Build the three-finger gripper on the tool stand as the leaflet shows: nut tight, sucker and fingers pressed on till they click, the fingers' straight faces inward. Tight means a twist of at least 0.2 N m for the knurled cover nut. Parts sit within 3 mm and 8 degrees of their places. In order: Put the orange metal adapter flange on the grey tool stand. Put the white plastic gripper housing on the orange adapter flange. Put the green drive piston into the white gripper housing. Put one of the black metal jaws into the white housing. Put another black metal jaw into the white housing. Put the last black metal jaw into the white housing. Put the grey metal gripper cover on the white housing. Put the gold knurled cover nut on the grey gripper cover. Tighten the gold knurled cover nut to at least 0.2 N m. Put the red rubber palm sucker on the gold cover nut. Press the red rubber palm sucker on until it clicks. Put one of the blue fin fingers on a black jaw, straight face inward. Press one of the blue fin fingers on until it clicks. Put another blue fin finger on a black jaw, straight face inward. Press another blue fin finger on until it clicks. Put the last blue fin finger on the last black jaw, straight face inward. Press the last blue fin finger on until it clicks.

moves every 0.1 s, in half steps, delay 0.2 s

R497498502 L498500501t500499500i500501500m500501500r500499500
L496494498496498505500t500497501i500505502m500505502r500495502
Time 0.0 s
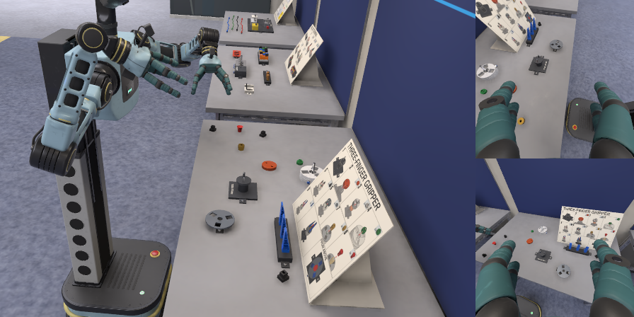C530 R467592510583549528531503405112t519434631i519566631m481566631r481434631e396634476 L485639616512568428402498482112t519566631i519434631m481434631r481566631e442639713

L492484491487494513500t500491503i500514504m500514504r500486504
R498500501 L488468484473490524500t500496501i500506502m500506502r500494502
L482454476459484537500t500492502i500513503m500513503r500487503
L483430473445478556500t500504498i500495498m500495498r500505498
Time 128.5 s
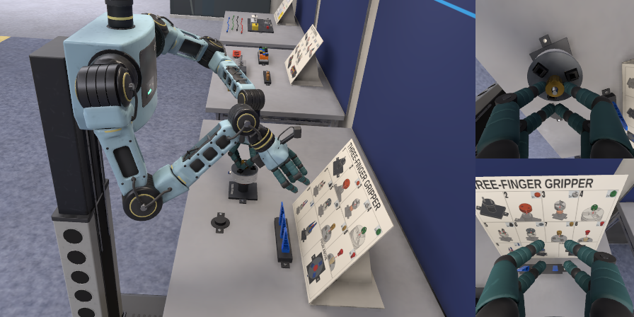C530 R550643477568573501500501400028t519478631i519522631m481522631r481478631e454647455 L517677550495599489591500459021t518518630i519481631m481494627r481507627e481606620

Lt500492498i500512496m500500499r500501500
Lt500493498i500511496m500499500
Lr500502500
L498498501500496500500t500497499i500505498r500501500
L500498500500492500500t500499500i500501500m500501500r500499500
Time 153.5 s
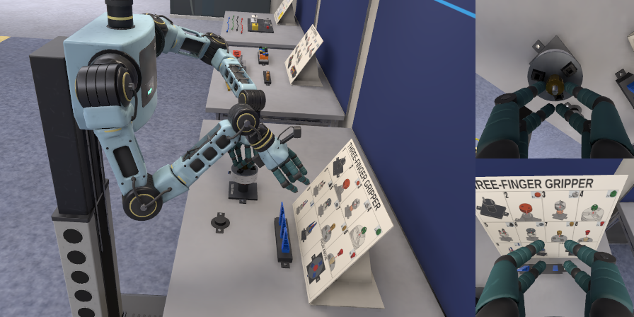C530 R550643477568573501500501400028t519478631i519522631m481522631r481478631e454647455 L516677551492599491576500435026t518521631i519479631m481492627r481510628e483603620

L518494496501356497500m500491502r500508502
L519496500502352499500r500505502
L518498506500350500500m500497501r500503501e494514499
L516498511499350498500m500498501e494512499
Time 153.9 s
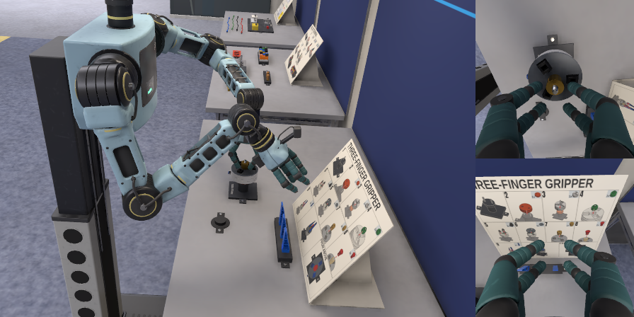C530 R550643477568573501500501400028t519478631i519522631m481522631r481478631e454647455 L519677550500599488600500500036t518526631i519474631m481478630r481522630e481604621

L513498513499350498500r500501500
L511498517499350498500m500499500r500501500
L504500518500350500500
L501498521500350500500
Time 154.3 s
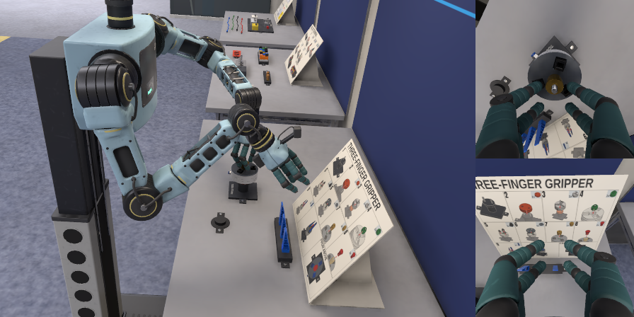C530 R550643477568573501500501400028t519478631i519522631m481522631r481478631e454647455 L522676551509599493564499577035t518525631i519474631m481475631r481525631e480606621

L497498518502350499500
L493498519502350499500
L487500517501350497500
L483500515501350497500e496524486
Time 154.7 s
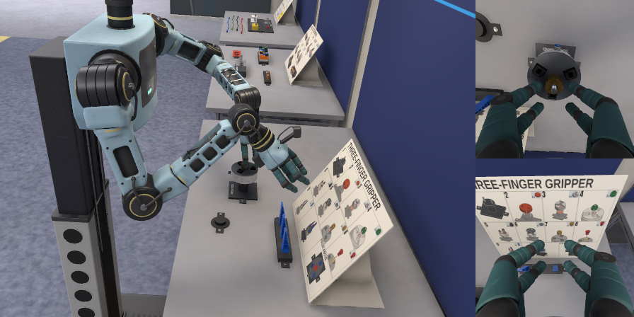C530 R550643477568573501500501400028t519478631i519522631m481522631r481478631e454647455 L523676555511599503481500598035t518525631i519474631m481475631r481525631e479611619

L480500510501350497500e496524486
L478498507500350500500
L478498502500350500500
L477498498500350500500
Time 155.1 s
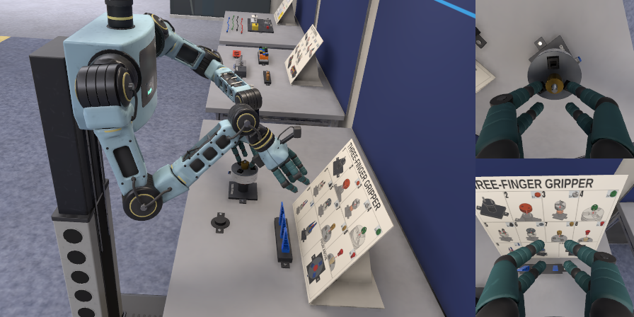C530 R550643477568573501500501400028t519478631i519522631m481522631r481478631e454647455 L521676558506599511412500548035t518525631i519474631m481475631r481525631e478615617

L478498495502350499500
L479500489502350499500
L482500486502350499500e482530486
L484500482502350499500
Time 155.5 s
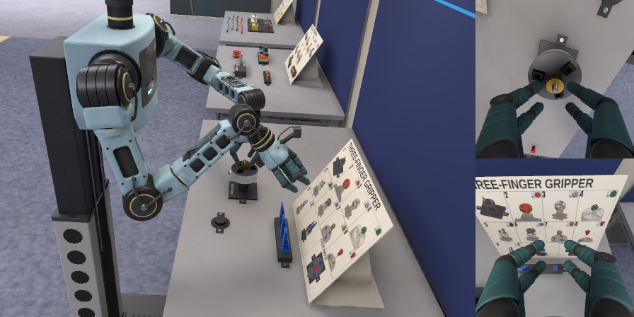C530 R550643477568573501500501400028t519478631i519522631m481522631r481478631e454648455 L517676558495599511407500463035t518525631i519474631m481475631r481525631e476621614

L488500481502350499500
L493502481501360497500
L497502483501378497500
L498502485500404500500
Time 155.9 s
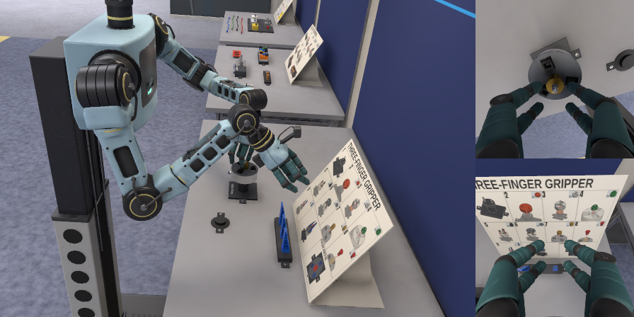C530 R550643477568573501500501400028t519478631i519522631m481522631r481478631e454647455 L514676555488599504470500405035t518525631i519474631m481475631r481525631e472626612

L500502488500428500500
L500502493500454500500
hold
hold
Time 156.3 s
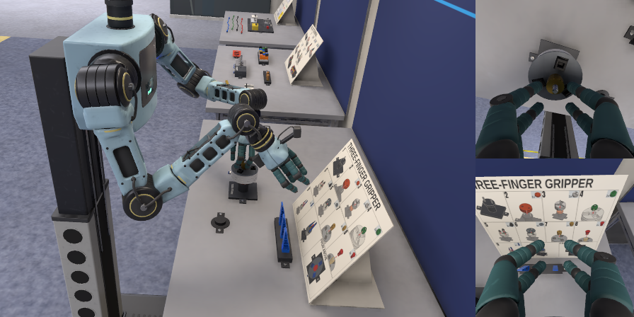C530 R550643477568573501500501400028t519478631i519522631m481522631r481478631e454647455 L514677553488599497531501405035t518525631i519474631m481475631r481525631e468631609

hold
hold
L497498499t500496500i500505500m500505500r500495500
hold
L496498500500504500500t500496500i500505500
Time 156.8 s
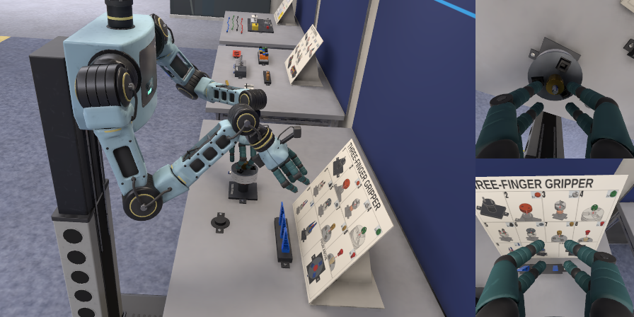C530 R550643477568573501500501400028t519478631i519522631m481522631r481478631e454647455 L514677552489599495541500409035t518525631i519474631m481475631r481525631e467632609

L496498500500514500500t500496500i500505500m500505500r500495500e506492506
L496498505500538500500t500496500i500505500m500504500r500496500
L495500508500564500500t500498500i500505499m500504499r500496499
L497500514500598500500t500490496i500516493m500515494r500485494
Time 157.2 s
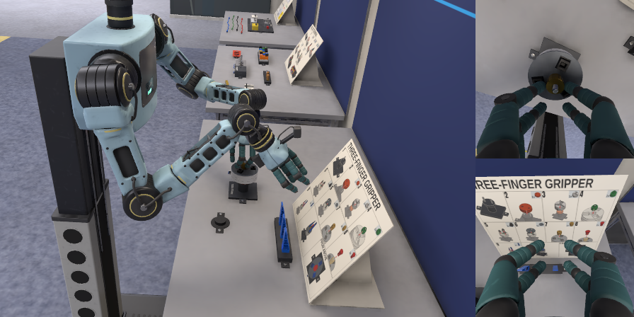C530 R550643477568573501500501400028t519478631i519522631m481522631r481478631e454647455 L514677553489599496536500407025t518521631i519480631m481480631r481520631e467631609

L499500517500624500500t500483492i500526487m500524488r500476488
L503498520500640500500t500484493i500525488m500521490r500479490
L507498519500648500500t500484494i500524489m500513494r500487494
L511498517500650500500t500486496i500523491m500509497r500491497e528462518
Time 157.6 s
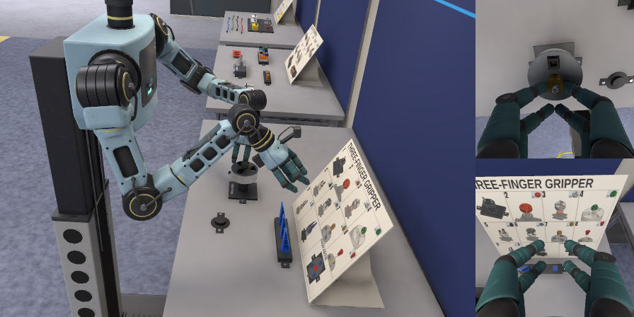C530 R550643477568573501500501400028t519478631i519522631m481522631r481478631e454647455 L514677555488599503480501402020t518519630i519482630m481494626r481506626e470628611

L515498512500650500500i500522491m500508497r500492497e527462516
L517498508501650502500t500487496i500521492m500507497r500493497e524462516
L518498506501646502500t500488496i500519493m500505498r500495498
L515498502501624502500t500491497i500516494m500503499r500497499
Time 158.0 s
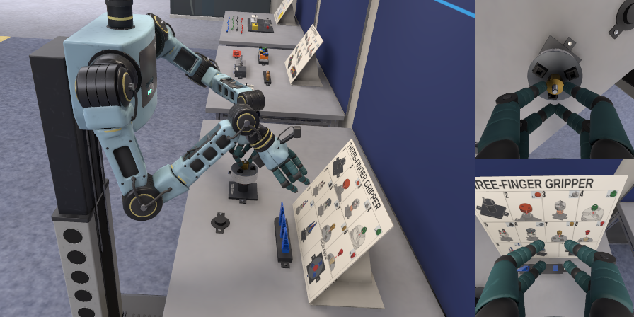C530 R550643477568573501500501400028t519478631i519522631m481522631r481478631e454648455 L516677558495599511412501453020t518518630i519482631m481494627r481506627e475622614

L511498498500598500500t500492498i500514495m500501500r500499500
L508498497500568500500t500493498i500513496m500499500r500501500
L503498498500546500500t500494498i500512496m500499500r500501500
L501498497500526500500i500511497m500498501r500502501
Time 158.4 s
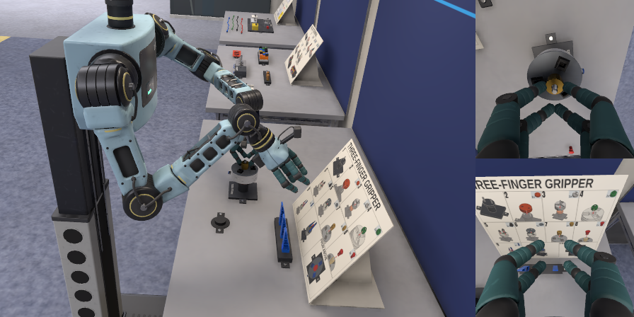C530 R550643477568573501500501400028t519478631i519522631m481522631r481478631e454647455 L519677559503599512402500521021t518519631i519481631m481493627r481507627e477617616

Lt500495499i500510497m500498501r500502501
hold
hold
Lm500499500r500501500
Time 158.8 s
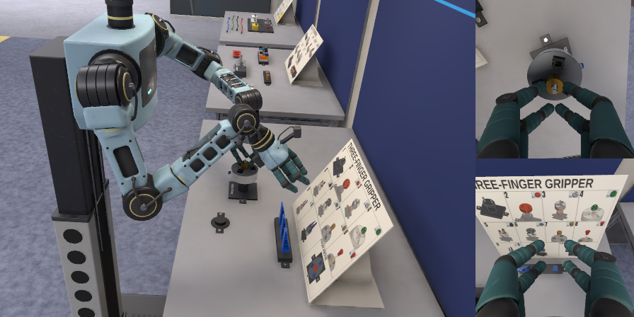C530 R550643477568573501500501400028t519478631i519522631m481522631r481478631e454647455 L520677558505599512407500536022t519519631i519481631m481491628r481509628e477616617

Li500509497m500498500r500502500
L497500499500498500500t500498499i500505498m500499500r500501500
L496500500500492500500t500500499i500501500m500501500r500499500
L493498500500476500500t500502500i500498500m500499500r500501500
L491498501500450500500t500504500i500496500m500496500r500504500
L486498500500420500500t500508500i500493499m500489501r500511501
L481496500500388500500t500505500m500488502r500512502
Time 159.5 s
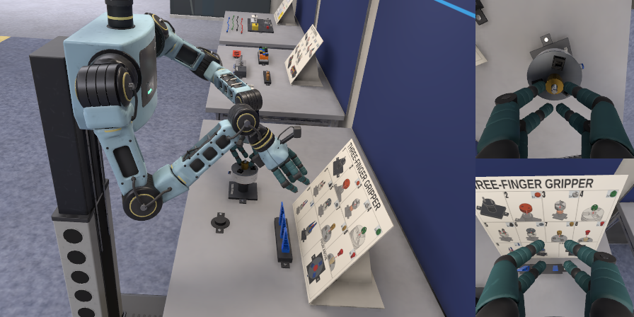C530 R550643477568573501500501400028t519478631i519522631m481522631r481478631e454647455 L520677559504599512405500531024t519520631i519480631m481490628r481510628e477616617

L479496497500366500500i500497500m500489502r500511502e490524487
L479496492500354500500m500493502r500507502
L481498488500358500500m500495501r500505501
L484500486500368500500i500501500
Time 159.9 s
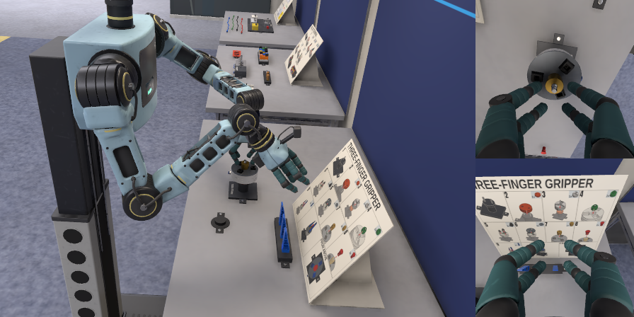C530 R550643477568573501500501400028t519478631i519522631m481522631r481478631e454647455 L517676559497599512403500475036t519526631i519474631m481480630r481521630e476620615

L487502487502390499500
L491502489502416499500
L493502493502446499500
L497500495500472500500
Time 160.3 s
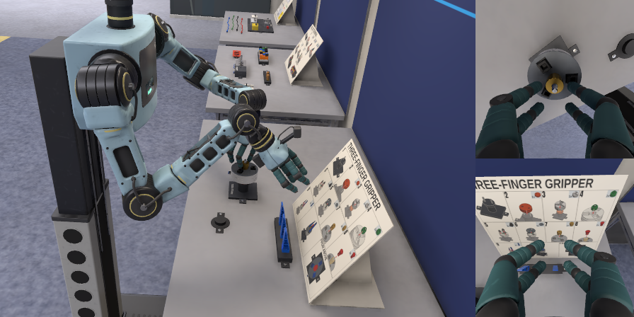C530 R550643477568573501500501400028t519478631i519522631m481522631r481478631e454647455 L515676556489599506449500414036t519526631i519474631m481475631r481525631e473625613

hold
hold
hold
Lt500496500i500505500m500504500r500496500
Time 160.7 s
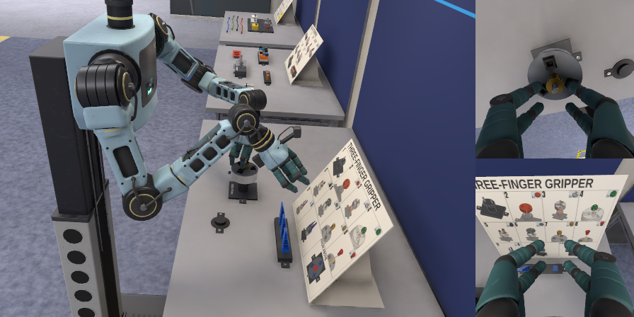C530 R550643477568573501500501400028t519478631i519522631m481522631r481478631e454647455 L514677556488599504472500404036t519526631i519474631m481475631r481525631e471626612

L499498498499502498500
Lt500496500i500505500m500504500r500496500
Lt500496500i500505500m500504500r500496500
Lt500496500i500505500m500504500r500496500
Lt500496500i500505500m500504500r500496500
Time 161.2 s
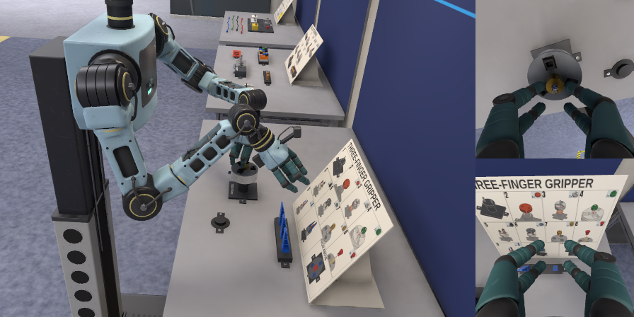C530 R550643477568573501500501400028t519478631i519522631m481522631r481478631e454647455 L514677555489599503471500404028t519522631i519478631m481478631r481522631e471626612

Lt500501500i500500499m500504500r500496500
Li500499499m500504500r500496500
Lm500504500r500496500
Lm500504500r500496500
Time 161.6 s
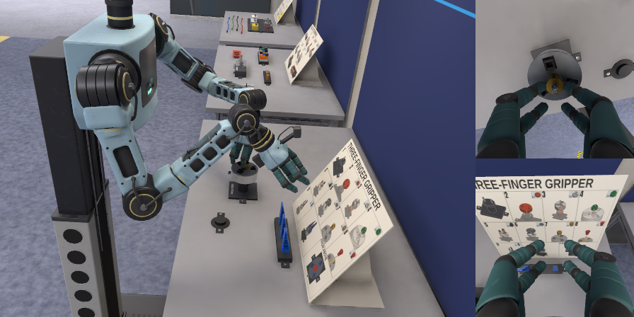C530 R550643477568573501500501400028t519478631i519522631m481522631r481478631e454647455 L514677555489599503471500404024t519520631i519480632m481482631r481518631e471626612

Lm500504500r500496500
L500500500500504500500i500499500m500504500r500496500
L499500503500522500500m500504500r500496500
L501500506500542500500t500491497i500513496m500512495r500488495
